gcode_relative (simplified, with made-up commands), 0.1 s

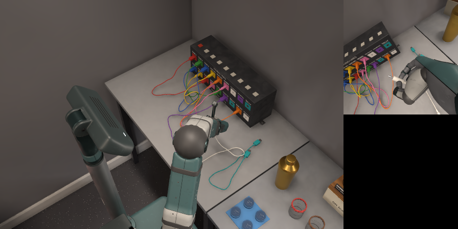R 502 387 198, 12 84 -53, 65 -47 -60, 1, tips 18 34 107, 19 56 109, 6 44 66. Base. Camera -132 -382 1497, 30 54 -78, 83 -55 -6

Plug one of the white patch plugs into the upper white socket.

G91 G1 X17.4 Y14.9 Z-0.3 A1.1 B4.1 C-5.4 S0.0
M100 (index) 0.3 -1.6 -0.7
M100 (middle) 0.0 -0.1 -1.1
